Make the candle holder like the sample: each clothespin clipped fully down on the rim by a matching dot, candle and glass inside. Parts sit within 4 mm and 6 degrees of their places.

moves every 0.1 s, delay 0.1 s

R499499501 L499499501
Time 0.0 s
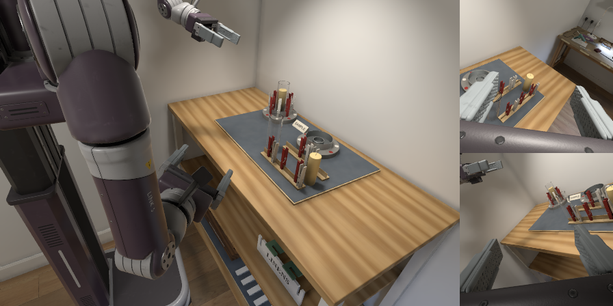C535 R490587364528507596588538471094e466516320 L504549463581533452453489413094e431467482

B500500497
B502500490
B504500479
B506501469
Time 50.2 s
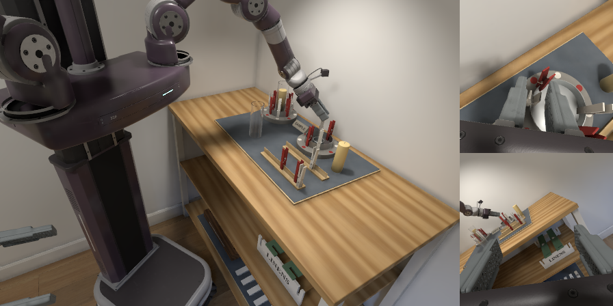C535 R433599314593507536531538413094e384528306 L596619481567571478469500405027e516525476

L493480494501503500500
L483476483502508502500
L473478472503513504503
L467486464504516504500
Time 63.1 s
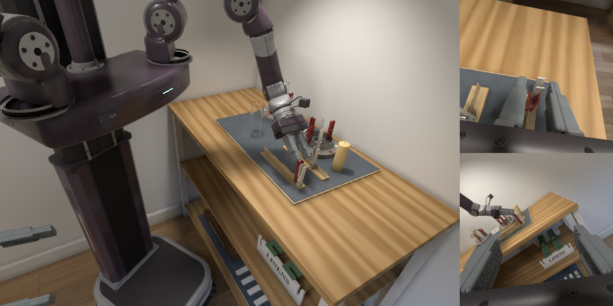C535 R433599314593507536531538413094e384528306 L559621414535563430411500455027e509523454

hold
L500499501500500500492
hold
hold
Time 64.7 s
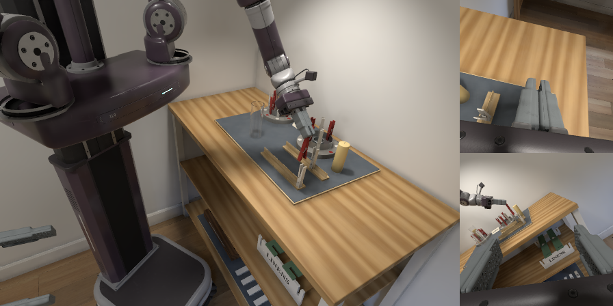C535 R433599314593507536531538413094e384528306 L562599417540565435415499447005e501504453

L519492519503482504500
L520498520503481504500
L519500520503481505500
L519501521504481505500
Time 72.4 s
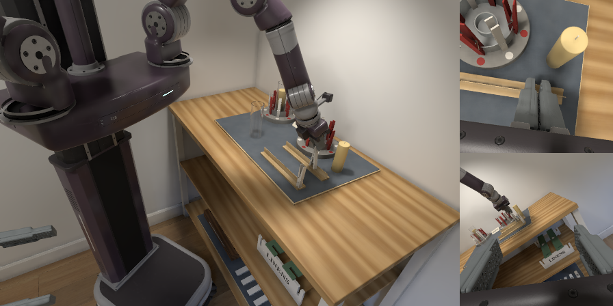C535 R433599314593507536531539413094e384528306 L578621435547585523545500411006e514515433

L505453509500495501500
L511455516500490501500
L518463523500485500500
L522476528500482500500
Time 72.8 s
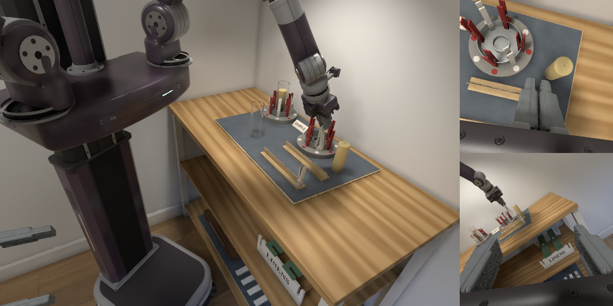C535 R433599314593507536531538413094e384528306 L581603439544585528554500416006e514501435

L523489529500481500500
L523496529500481500500
L523498529501481500500
L522499529501481500500
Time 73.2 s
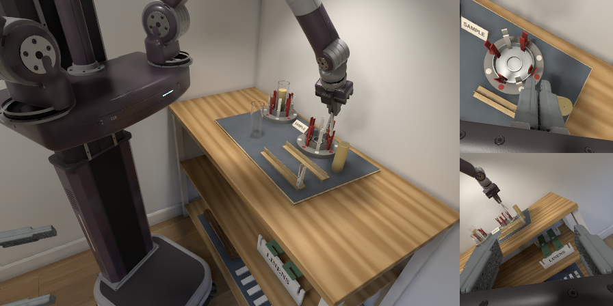C535 R433599314593507536531538413094e384528306 L590599452534586538575500434006e520500439

L521499528500481499500
L522500528500481499500
L521503527501482499500
L516519520501486499500
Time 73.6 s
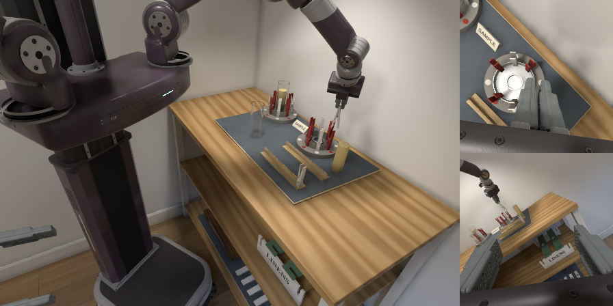C535 R433599314593507536531538413094e384528306 L599599464522586546590500457006e529509443

L510534514500491499500
L504535507
L501525503
L499513500
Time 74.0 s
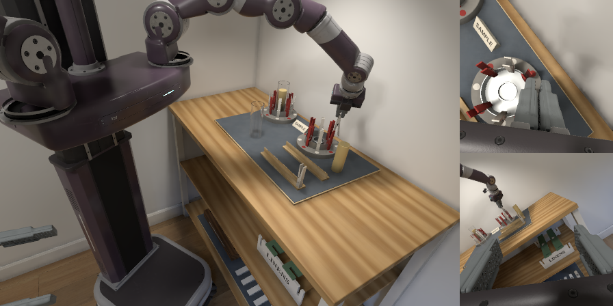C535 R434599314593507536531538413094e384528306 L603612469516586549595500468006e535524445

L499504500500500500500
hold
hold
L499505501
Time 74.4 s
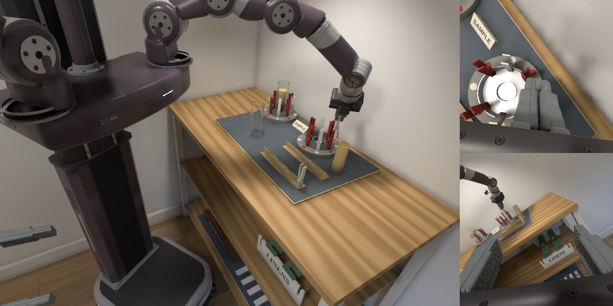C535 R433599314593507536531538413094e384528306 L603614469516586549595500468006e535527445

L498510500500499500500
L498513500
L499513501
L500512501
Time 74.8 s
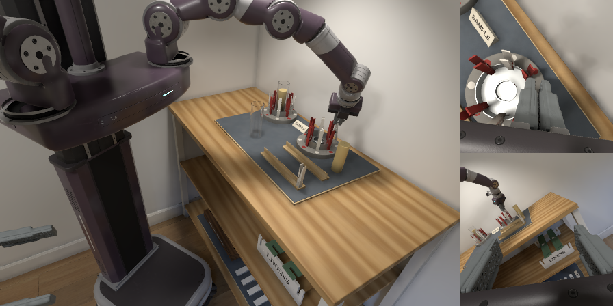C535 R433599314593507536531538413094e384528306 L602618468516586549595500469006e535530445

L499510501
L499506501
hold
hold
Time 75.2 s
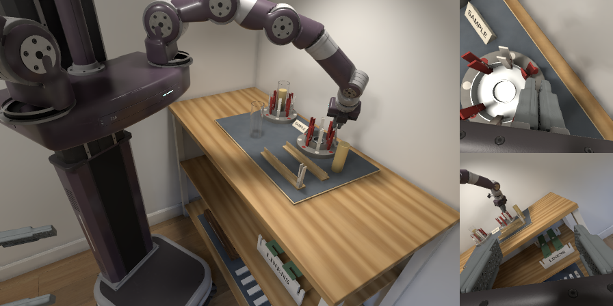C535 R433599314593507536531538413094e384528306 L602622469516586549595500469006e536534445

hold
L500500501500500500500
hold
hold
hold
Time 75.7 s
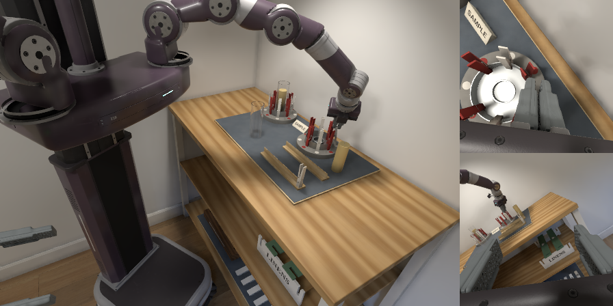C535 R433599314593507536531538413094e384528306 L602622469516585549595500469006e536534445

L499499501
hold
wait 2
L500499501500500500521
hold
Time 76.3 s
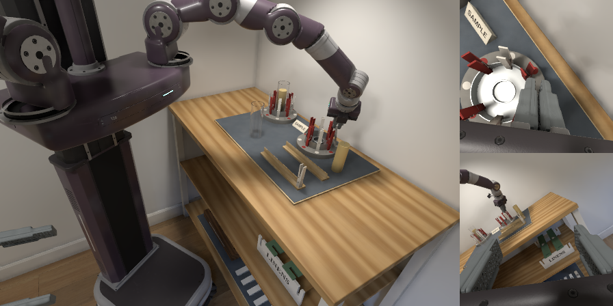C535 R433599314593507536531538413094e384528306 L602622469516585549595500469007e536533445

hold
hold
hold
L498493499
L495484497500501500500
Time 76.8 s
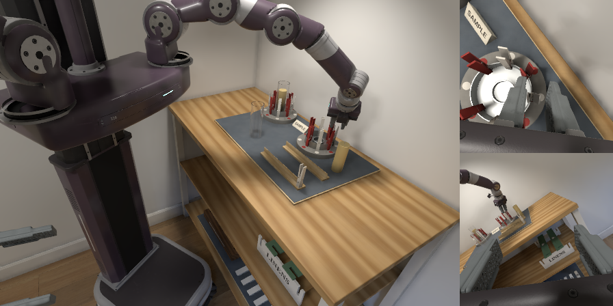C535 R433599314593507536531538413094e384528306 L602621469516585549595500469027e536534445

L489477488500505501500
L480473476500510501503
L472478467499514500500
L467486461499516500500
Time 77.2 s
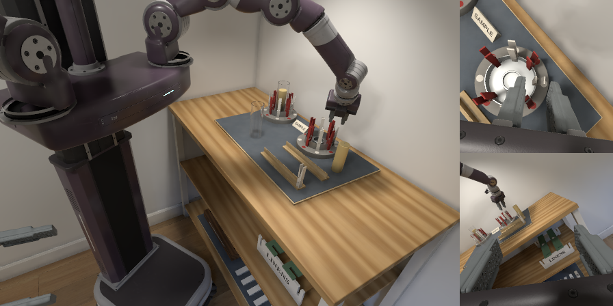C535 R434599314593507536531538413094e384528306 L597612461521585548591500459030e533521442

L465494459500516501500
L465498458500517502500
L466500458499517501500
L465500457499517501503
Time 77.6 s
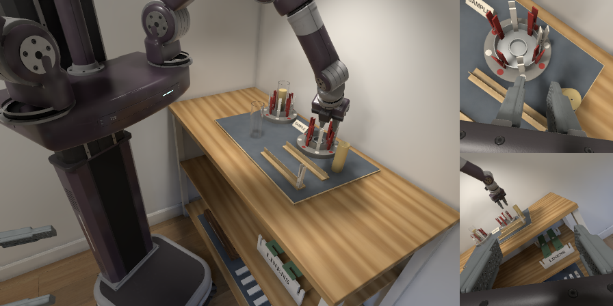C535 R433599314593507536531539413094e384528306 L584609442532586541579501438030e523509433

L464501457499518501500
L464502458499518501500
L466505460499517501500
L468510461499516501500
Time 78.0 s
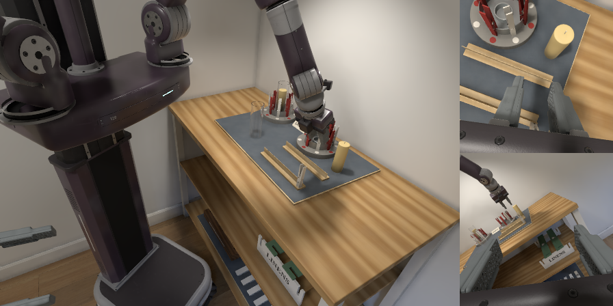C535 R433599314593507536531538413094e384528306 L570610423541586531560500420033e513503425

L475515470500512501500
L485518482500507501500
L493514492499504501500
L497506498
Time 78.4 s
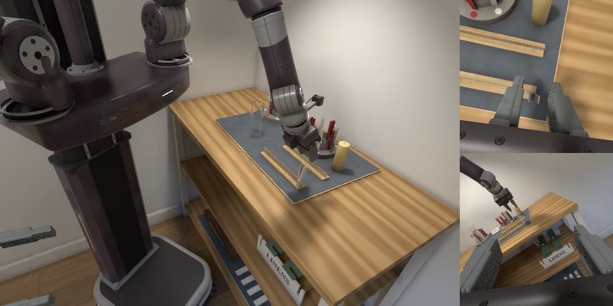C535 R433599314593507536531539413094e384528306 L562616411544586525548501412033e507506418

hold
hold
L500501501
L500506501
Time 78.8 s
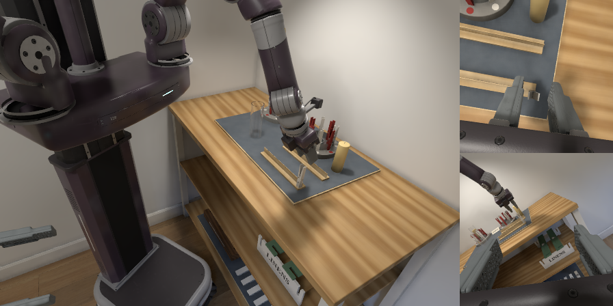C535 R433599314593507536531538413094e384528306 L562617411544586524547500412033e507507418

L500511502499500499500
L500512502
L500512501
L500511501
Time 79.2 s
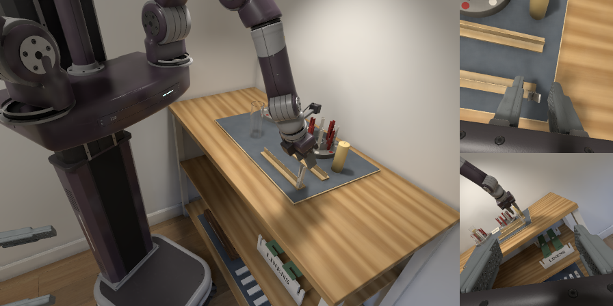C535 R433599314593507536531538413094e384528306 L562622411545586523547500412033e507511417

L500509501
L500505501500500500500
L500501501
hold
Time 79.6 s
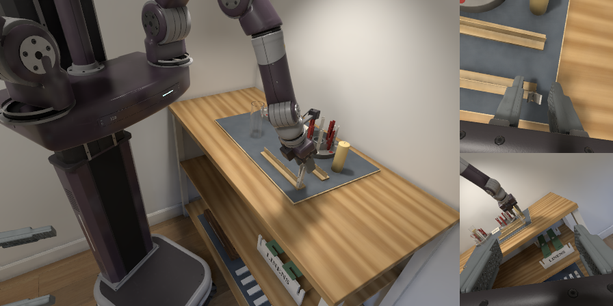C535 R433599314593507536531539413094e384528306 L562625411545586524547500412033e508514417

L499499502500500500486
hold
hold
hold
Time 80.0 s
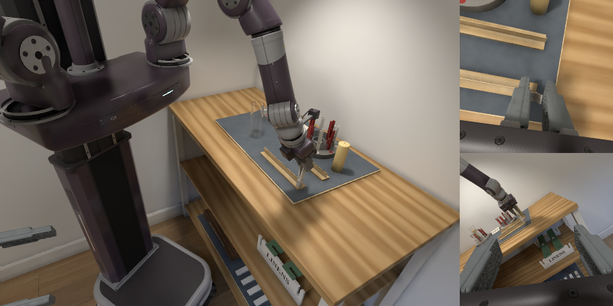C535 R433599314593507536531539413094e384528306 L562625411545586524547500412019e508514417

L500500501500500500481
hold
L500498501
L500488502
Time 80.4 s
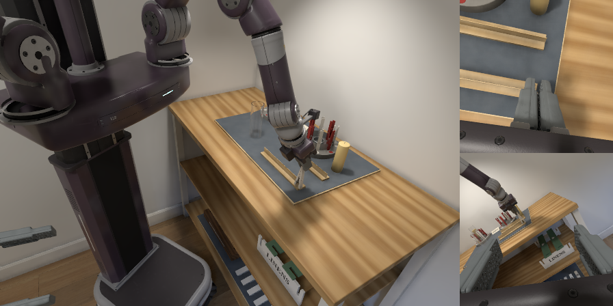C535 R433599314593507536531538413094e384528306 L562625411545586524547500412007e508514416

L500475502
L501461503
L502452508500498500500
L505450517500494500500
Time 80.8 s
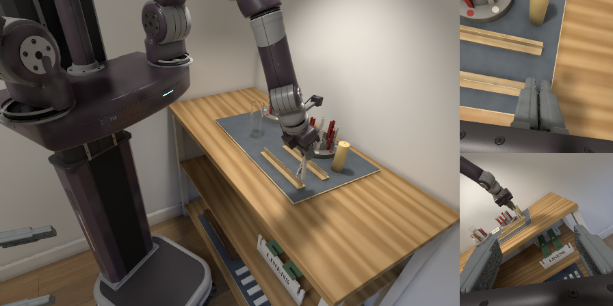C535 R433599314593507536531539413094e384528306 L562613412545586523547499412007e506506418

L508455528500491500500
L512466540501487501500
L515478549501484501500
L518488554500482500500
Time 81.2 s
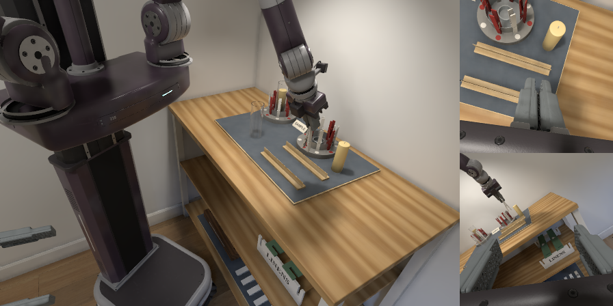C535 R433599314593507536531538413094e384528306 L565596425541586530560499420007e504491426

L518496555500481500500
L517499556501481500500
L516500556501482500500
L517499556501481500500
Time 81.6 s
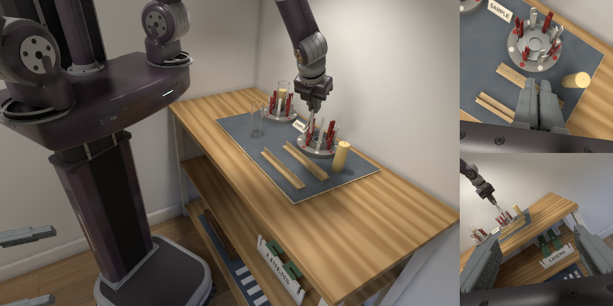C535 R433599314593507536531538413094e384528306 L571594448531587539579500438007e510490436

L517501556501481500500
L516508553501483499500
L514518548501484499500
L510531532500489500500
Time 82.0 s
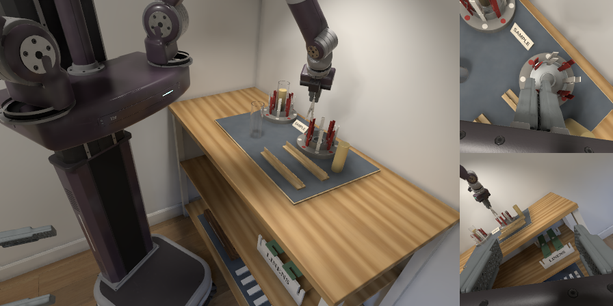C535 R433599314593507536531538413094e384528306 L577596470520587546592500461007e518494446

L505542517500495500500
L501538506
L499528502
L499514501
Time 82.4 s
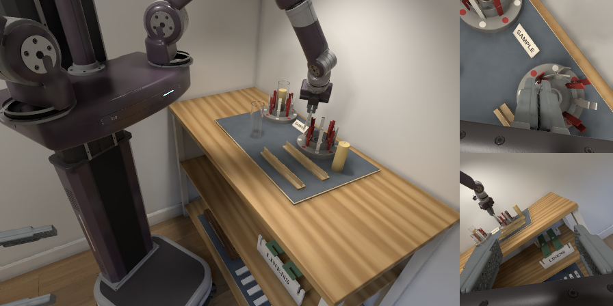C535 R434599314593507536531538413094e384528306 L579612477516587548595500468007e525507450

L499504501
hold
hold
L499504500500498500500
L498509499
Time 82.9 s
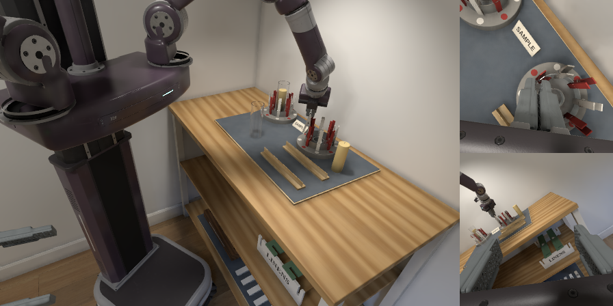C535 R433599314593507536531538413094e384528306 L579614477516586547595500467007e526510450

L499513499
L500514500
L499513501
L499511501
